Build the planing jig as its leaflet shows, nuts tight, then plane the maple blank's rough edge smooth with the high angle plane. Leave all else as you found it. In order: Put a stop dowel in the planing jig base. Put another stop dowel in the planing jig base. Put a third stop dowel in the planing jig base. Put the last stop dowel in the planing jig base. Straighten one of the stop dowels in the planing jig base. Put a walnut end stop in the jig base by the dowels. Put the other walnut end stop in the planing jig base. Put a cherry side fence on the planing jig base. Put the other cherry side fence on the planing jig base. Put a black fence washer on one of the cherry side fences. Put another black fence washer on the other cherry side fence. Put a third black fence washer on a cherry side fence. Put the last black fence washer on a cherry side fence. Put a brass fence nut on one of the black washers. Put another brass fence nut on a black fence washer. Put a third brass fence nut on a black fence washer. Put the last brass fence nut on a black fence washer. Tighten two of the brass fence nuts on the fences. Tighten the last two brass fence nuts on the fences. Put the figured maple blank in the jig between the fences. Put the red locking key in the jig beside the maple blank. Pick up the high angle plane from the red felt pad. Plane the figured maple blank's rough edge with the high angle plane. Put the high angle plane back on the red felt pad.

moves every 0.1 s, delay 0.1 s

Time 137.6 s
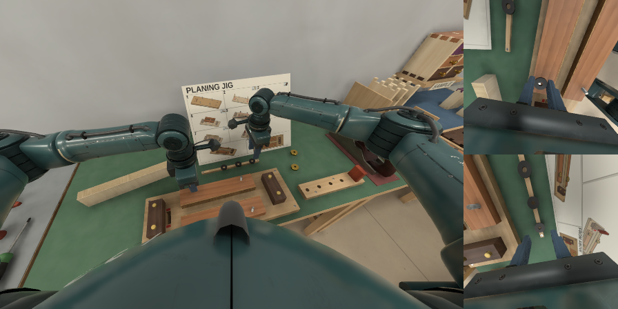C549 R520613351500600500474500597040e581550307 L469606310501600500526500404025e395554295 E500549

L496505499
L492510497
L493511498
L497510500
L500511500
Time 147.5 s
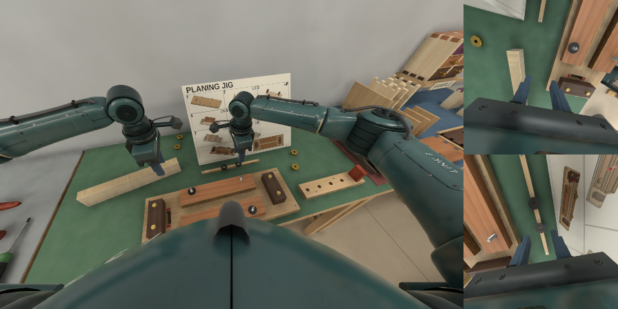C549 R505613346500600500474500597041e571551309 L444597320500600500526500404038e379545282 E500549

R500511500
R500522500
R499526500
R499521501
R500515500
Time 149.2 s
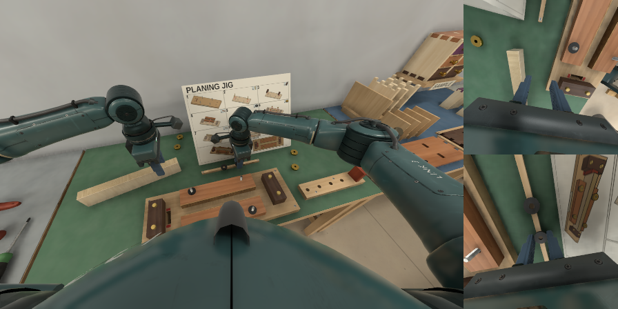C549 R505625346500600500474500597025e569557308 L444597320500600500526500404038e379545282 E500549

R500472496
R500465485e509481503
R499468473
R499474463
R499481457
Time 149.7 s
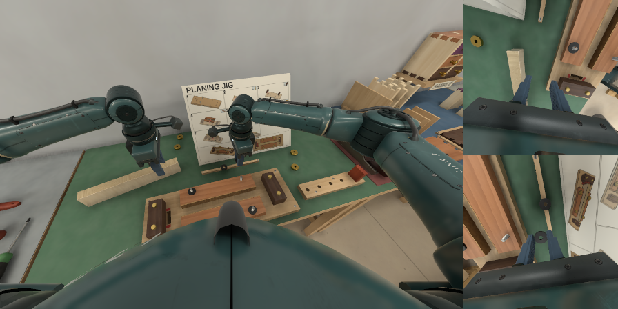C549 R504609335499600501474499597025e575550309 L444597320500600500526500404038e379545282 E500549

R499491460
R499498468
R499501480
R500501491
R500500497
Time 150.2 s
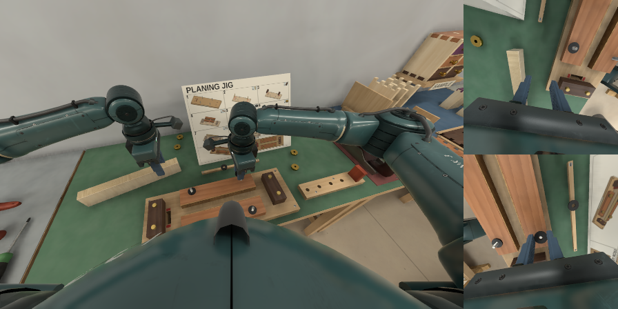C549 R504607321500600500474499597025e578550308 L444597320500600500526500404038e379545282 E500549

hold
hold
R504506502
R508511504
R506512503
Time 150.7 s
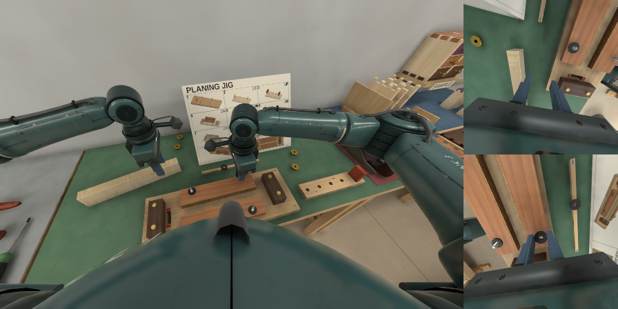C549 R505609322500600500474500597025e580551307 L444597320500600500526500404038e379545282 E500549

R502510501
R500511500
R500512500
R500508500
hold
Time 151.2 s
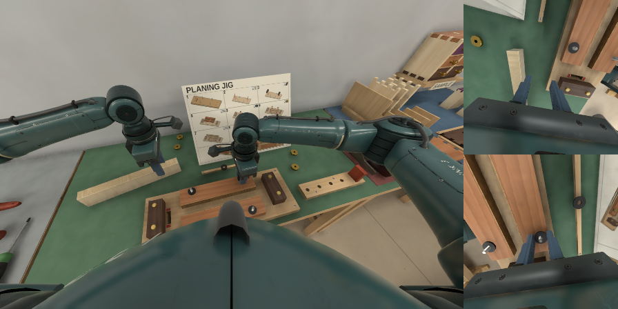C549 R506614322500600500474500597025e580554306 L444597320500600500526500404038e379545282 E500549

hold
R500500500500500500513
hold
hold
hold
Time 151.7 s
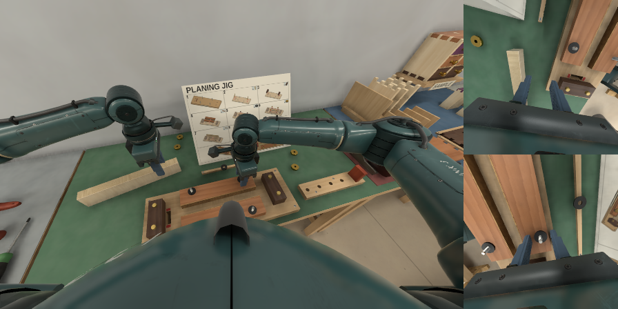C549 R506614322500600500474500597038e580554306 L444597320500600500526500404038e379545282 E500549

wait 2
R499487501 L500488500
R497476504500500500503 L500476500
R488479515e487487507 L500471500
R478490527e473489510 L501474500
R473502533 L500484501
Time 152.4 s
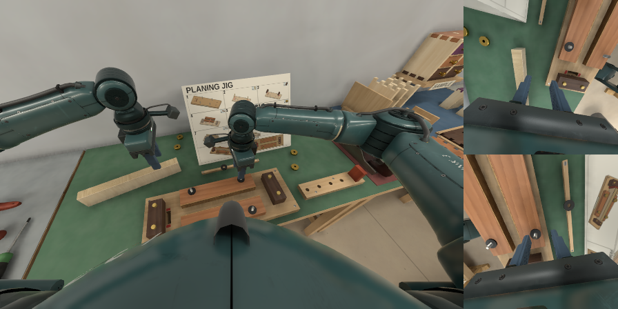C549 R501607329500600500474500597041e574549309 L444586320500600501526501403038e380541283 E500549

R473510533
R477514528
R483513522
R490509513
R495504506
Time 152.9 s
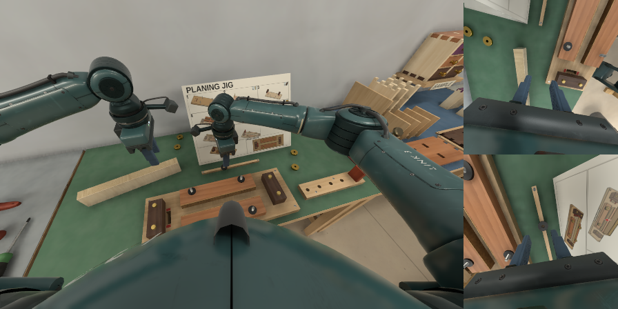C549 R491612341500600500474500597041e559551311 L444584320500600500526500403038e380541283 E500549

hold
hold
hold
R501512500
R500523500
R500525500
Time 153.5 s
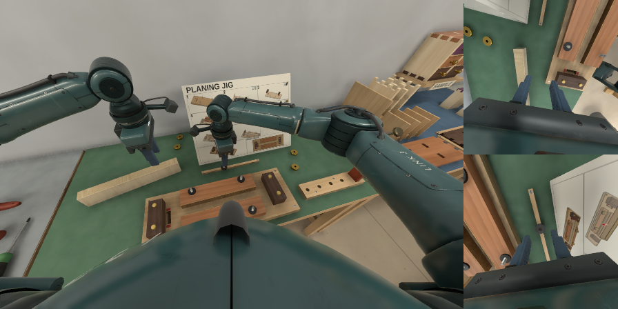C549 R490616342500600500474500597041e558554310 L444584320500600500526500403038e380541283 E500549

R500521501
R500516500
R500509500500500500500
R500504500
hold
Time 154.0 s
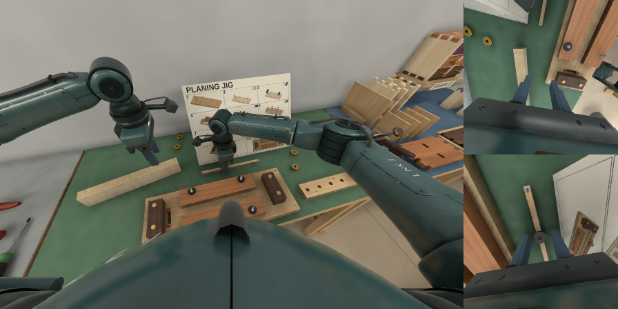C549 R490625342500600500474500597041e557558309 L444584320500600500526500404038e380541283 E500549

hold
R500500500500500500460
hold
hold
hold
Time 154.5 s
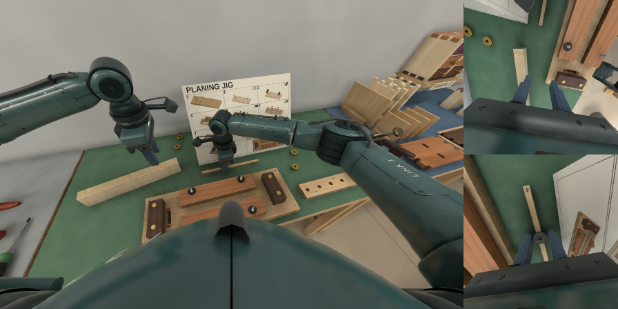C549 R490625342500600500474500597026e557558309 L444584320500600500526500404038e380541283 E500549

hold
hold
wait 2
R499485498 L499507512500500500505
R498472493 L497515526
R494472480e504485504 L495521535
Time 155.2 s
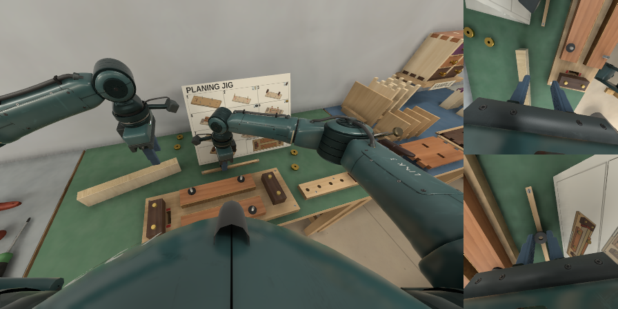C549 R490619341500600500474500597025e558555310 L444587326500600500526500404043e381542285 E500549

R489478466 L495523539
R486481456 L495524541500500500500
R486484454 L495525541
R485488453 L494525542
R485491453 L494524542
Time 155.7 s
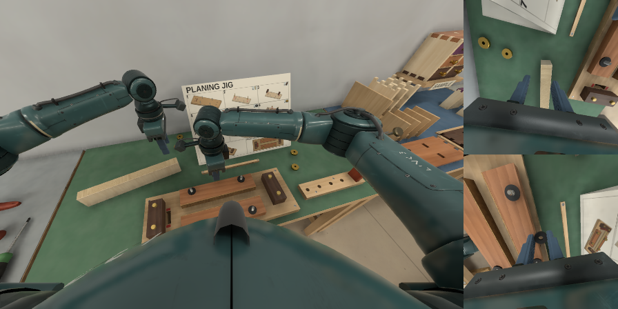C549 R482609319500600501474499597025e558552311 L441601348500600500526500404043e390548293 E500549

R485494452 L495524541e524504519
R484496452500500499500 L495524541
R484499452 L495520537
R484500453 L496518530
R487500460e478502497 L498509518
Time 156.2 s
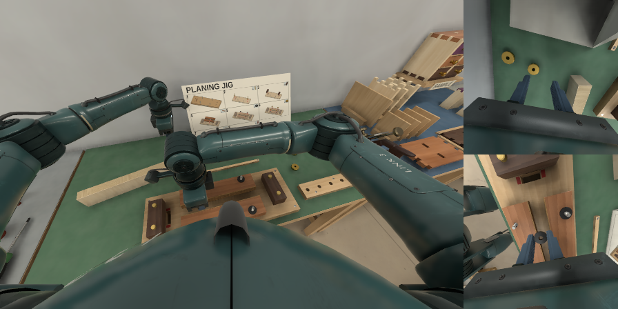C549 R474607293500600501474499597025e547554310 L438613368500600500526500404043e403551302 E500549

R490500468
R493500479
R497501491 L500500500
R499500498
R500500500
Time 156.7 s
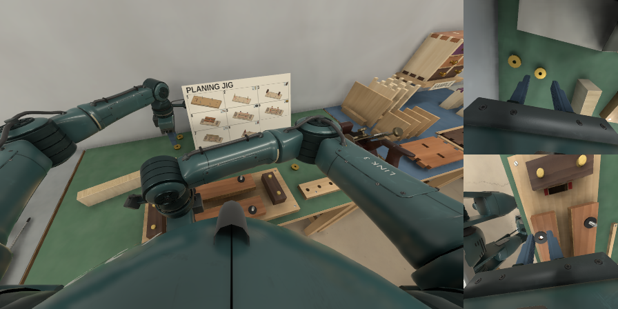C549 R470607283500600501474499597025e541555309 L438614369500600500526500404043e405551302 E500549

hold
hold
R503505501
R506510502500500501500
R505511502
R502510501
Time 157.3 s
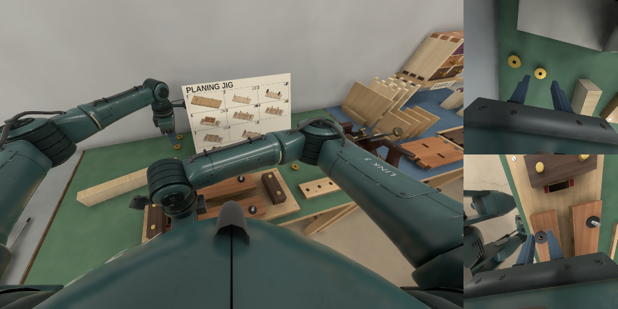C549 R472610284499600501474499597025e543556309 L438614369500600500526500404043e404551302 E500549

R500511500
R500512500
R500508500
hold
hold
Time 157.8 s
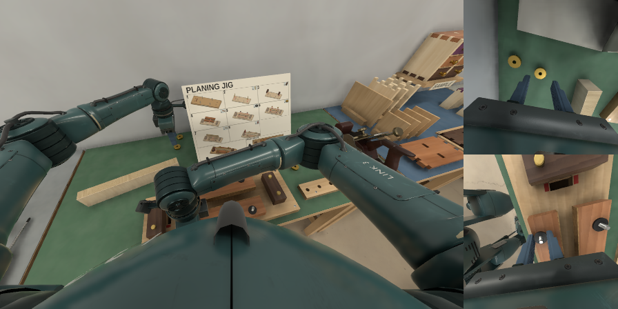C549 R472614284499600501474499597025e544559308 L438614369500600500526500404043e405551302 E500549

hold
R500500500500500500513
hold
hold
hold
hold
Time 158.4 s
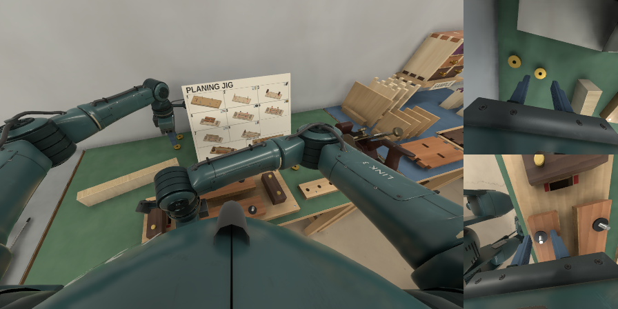C549 R472614283499600501474499597038e544559308 L438614369500600500526500404043e405551302 E500549

hold
R503485501 L501500501500487500500
R508472504 L502501501500475500500
R523476511 L502501500500480500500
R538487518 L501501500500491500500
R546493521
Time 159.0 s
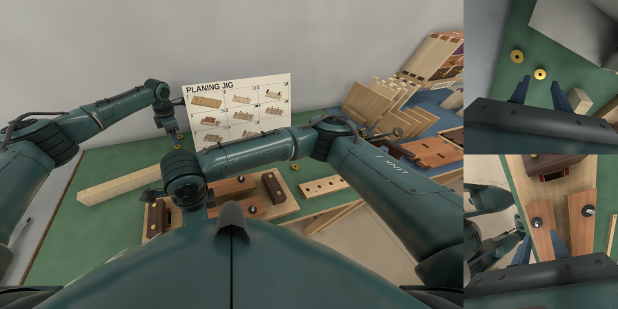C549 R482605288499600501474499597038e554554310 L439614370500600500551500414043e405552302 E500549

R546494522
R547494522
R547495522
R546495522
R546495522
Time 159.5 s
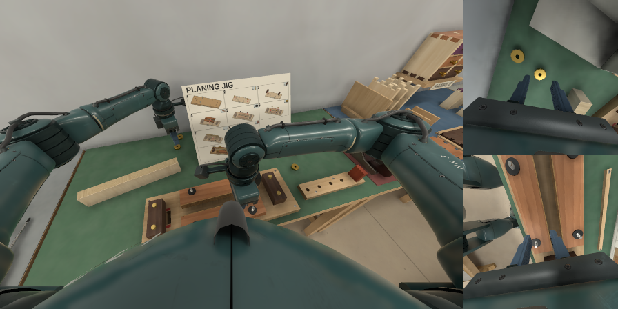C549 R507602300499600501474499597038e583550306 L439614370500600500551500414043e405552302 E500549

R546494522
R547494523e543486477
R547494523e539487475
R546495522
R546495522
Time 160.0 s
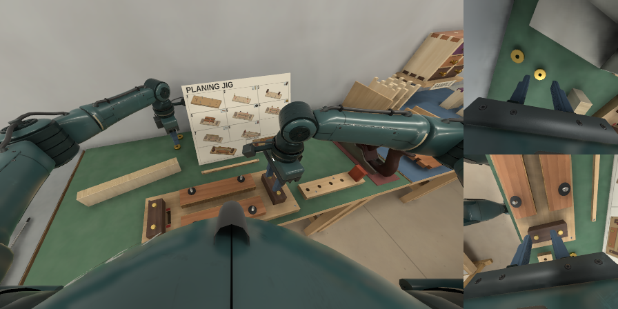C549 R533599312499600501474499597038e606545293 L439614370500600500551500414043e405552302 E500549

R546495522
R542495521
R534496517
R520497510
hold
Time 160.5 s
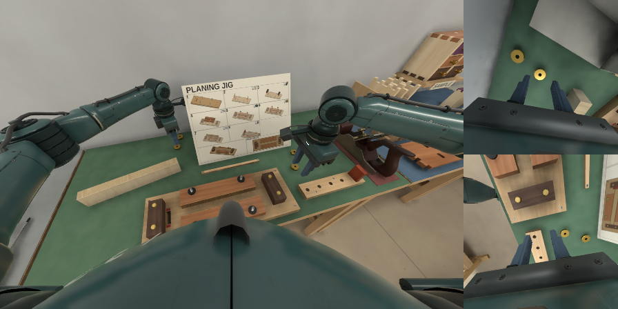C549 R553597322499600500474500597038e617542281 L438614370500600500551500414043e405552302 E500549

hold
hold
L499512500
L498524500499500499500
L499527500
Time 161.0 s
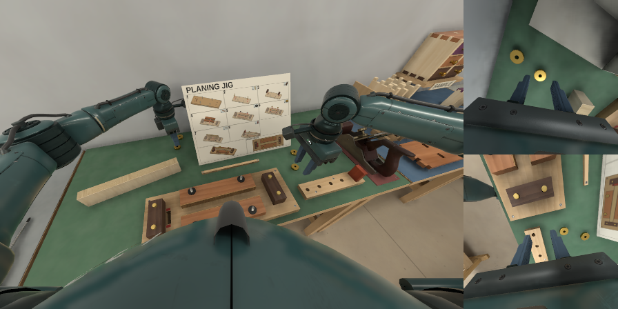C549 R553597322500600500474499597038e617542281 L438619369501600499551499414043e406554302 E500549

L500522501500500499500
L500516500
L500509500
L499504501
hold
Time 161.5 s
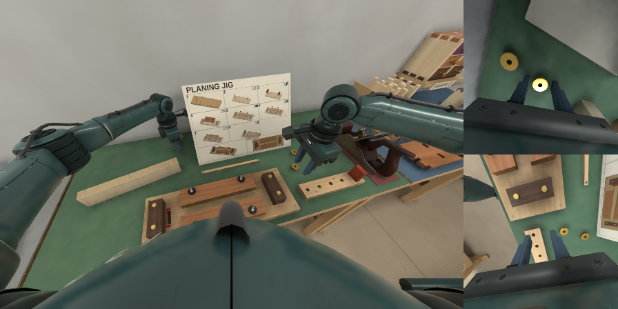C549 R553597322500600500474499597038e617542281 L438627370501600499551499414043e408558302 E500549

L500500500
L500499500500500500460
L500500500500500500460
L500500500500500500463
hold
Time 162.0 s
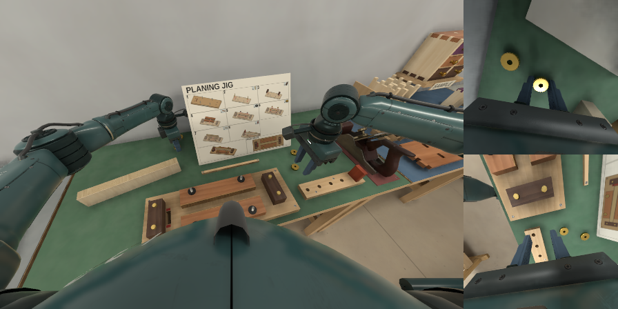C549 R553597322500600500474499597038e617542281 L438627370501600499551499414027e408558302 E500549

hold
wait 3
R504505512500505500505 L501484498
R508511526500509500500 L503469494500499500500e487485497
R511515535500512500500 L510465482500497500500e480484493
R513517540500515500500 L517471467500496500500e476489489
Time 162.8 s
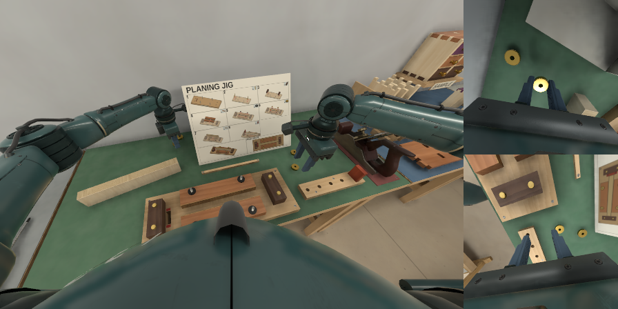C549 R556601331500600500486500599043e615544284 L440616366501600500552499415027e403553301 E500549

R514517542500516500500 L522478458500495500500e477494487
R513518542500516500500 L524484455499494500500e482496489
R513518543501516500500 L525491453499494500500
R513517543501515500500 L526496452499494499500
R512515537501513500500e482504515 L526499452499493499500
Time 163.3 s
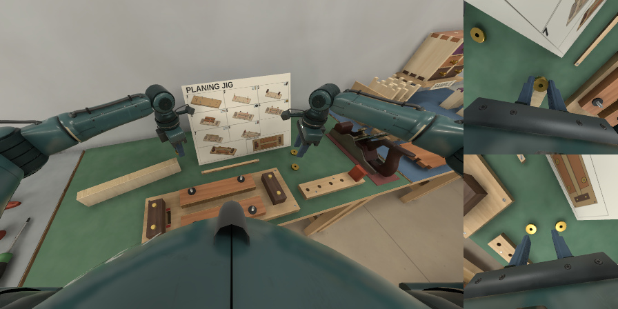C549 R563611354500600500515500599043e606548292 L453608342501600500561499421027e393552295 E500549

R510513530501511500500e484501513 L526499452499493500500
R506507518501507500500e490501508 L526498452499494500500
L525497454499494499500
L522496458499495499500
L518495467499496500500
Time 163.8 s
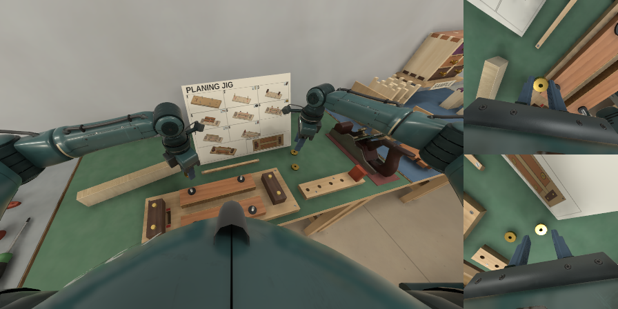C549 R566614362500600500526500597043e601549296 L466606317502600499570498428027e393554294 E500549

L511497481
L505499491
L502500497500499500500
hold
L500500501500500500500
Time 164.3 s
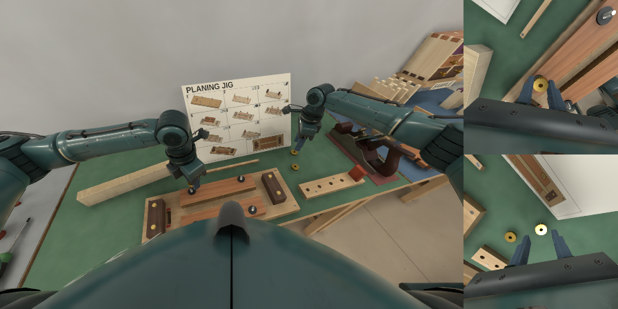C549 R566614362500600501526499597043e602549296 L469606311502600499572498430027e395555295 E500549

hold
L500500500
L499501499
L495505496
L491509494
L493510495
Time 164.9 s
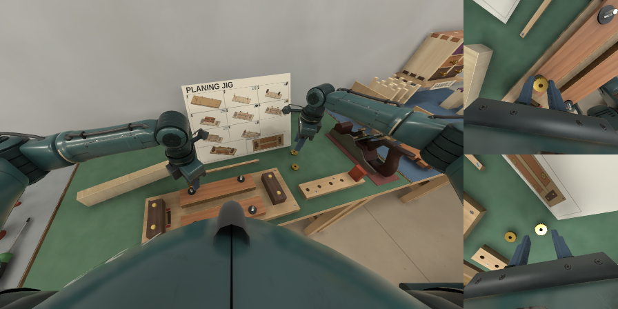C549 R566614362500600501526500597043e602549296 L467607310502600499571498430027e393556293 E500549

L498509498
L500509500
L500509500
L500506500
hold
